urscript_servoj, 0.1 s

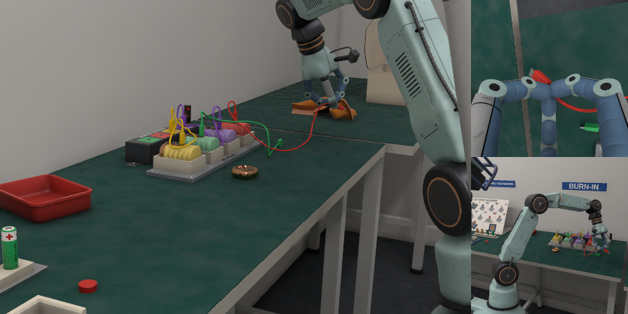R joints 44 17 78 -18 73 -92, 346 -429 103, -28 -36 -89, 51 73 -46, 0, tips 0 -6 131, 8 4 133, -8 4 132. Torso joints 27. Base. Camera -85 1070 381, 40 -88 -26, -91 -42 3
servoj([0.7610, 0.2882, 1.3684, -0.3193, 1.2755, -1.6081])
rq_move(255)
set_thumb([0.000, -0.006, 0.131])
set_index([0.008, 0.004, 0.133])
set_middle([-0.008, 0.004, 0.132])
set_torso([0.027])
set_base([0.000, 0.000, 0.0000])

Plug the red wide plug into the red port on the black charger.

servoj([0.7455, 0.3344, 1.2017, -0.2104, 1.4447, -1.5617])
rq_move(232)
set_thumb([0.000, 0.010, 0.118])
set_index([-0.015, -0.009, 0.109])
set_middle([0.015, -0.008, 0.109])
